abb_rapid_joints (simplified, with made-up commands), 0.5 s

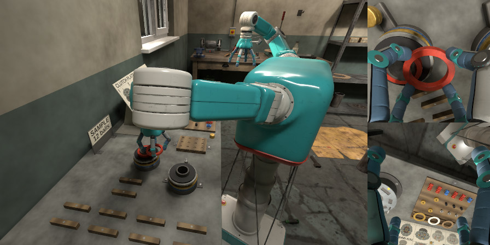R joints 91 87 -45 130 128 -106 -18, 280 -292 1152, 0 0 -100, 0 100 0, 126, tips 0 -72 123, 71 0 123, 0 71 123, -71 0 123. L joints 94 94 -102 125 -83 70 -93, 358 385 940, 0 1 -100, -76 -65 -1, 59, tips 0 36 123, 36 0 123, 0 -36 123, -36 0 123. Torso joints 429. Camera -29 762 1366, 48 -72 -51, -83 -56 1
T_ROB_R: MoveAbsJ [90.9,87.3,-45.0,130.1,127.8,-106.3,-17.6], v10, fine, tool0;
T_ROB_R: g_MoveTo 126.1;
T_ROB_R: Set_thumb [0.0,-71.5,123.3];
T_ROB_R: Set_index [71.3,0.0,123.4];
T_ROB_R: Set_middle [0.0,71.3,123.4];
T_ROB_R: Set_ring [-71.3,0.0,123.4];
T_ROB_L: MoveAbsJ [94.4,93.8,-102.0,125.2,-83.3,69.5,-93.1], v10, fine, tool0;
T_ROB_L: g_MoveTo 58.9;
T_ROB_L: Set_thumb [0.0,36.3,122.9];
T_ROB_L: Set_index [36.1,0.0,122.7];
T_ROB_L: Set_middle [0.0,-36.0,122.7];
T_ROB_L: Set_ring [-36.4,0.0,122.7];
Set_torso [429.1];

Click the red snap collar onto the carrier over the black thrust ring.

T_ROB_R: MoveAbsJ [91.0,87.3,-45.0,130.1,127.9,-106.3,-17.6], v10, fine, tool0;
T_ROB_R: Set_index [71.4,0.0,123.3];
T_ROB_R: Set_middle [0.0,71.4,123.3];
T_ROB_R: Set_ring [-71.4,0.0,123.3];
T_ROB_L: MoveAbsJ [97.8,93.9,-105.0,137.7,-87.1,68.2,-82.3], v150, fine, tool0;
T_ROB_L: g_MoveTo 44.0;
T_ROB_L: Set_thumb [0.0,25.5,120.3];
T_ROB_L: Set_index [21.4,0.0,118.7];
T_ROB_L: Set_middle [0.0,-19.9,118.2];
T_ROB_L: Set_ring [-20.1,0.0,118.2];
